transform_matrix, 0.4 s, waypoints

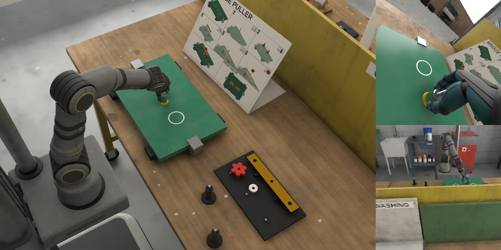R 446 170 78, -1 -2 -100, 72 69 -2, 28, tips 13 19 105, 18 59 105, 4 60 105. Base. Camera 30 -715 1176, 31 52 -79, 86 -51 0
matrix: -0.695 0.719 -0.014 0.446 0.719 0.695 -0.021 0.170 -0.005 -0.025 -1.000 0.078; gripper: 0.028; thumb: 0.013 0.019 0.105; index: 0.018 0.059 0.105; middle: 0.004 0.060 0.105
base: 0.000 0.000 0.000

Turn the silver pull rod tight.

matrix: -0.979 -0.202 -0.001 0.448 -0.202 0.979 0.002 0.169 0.000 0.002 -1.000 0.080; gripper: 0.027; thumb: 0.012 0.019 0.105; index: 0.018 0.060 0.105
